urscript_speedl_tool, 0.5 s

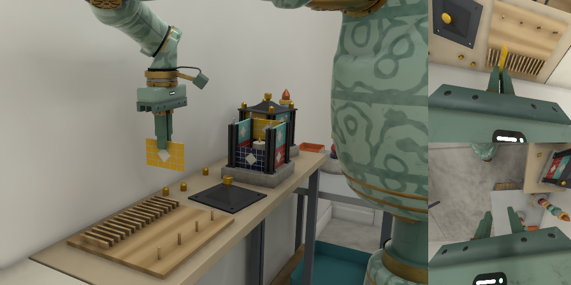R 499 6 1185, -1 100 1, -94 -1 33, 34. L -105 211 819, 0 100 0, -50 0 -87, 5. Base. Camera 379, 0 25 97, 100 0 0

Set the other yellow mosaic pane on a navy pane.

speedl(in_tool([0.000, 0.000, 0.000, 0.00, 0.00, 0.00]), a=5) # right
rq_move(175) # right
speedl(in_tool([0.047, -0.217, -0.057, 0.00, 0.01, 0.00]), a=5) # left
rq_move(255) # left
set_base([0.000, 0.000, 0.000])
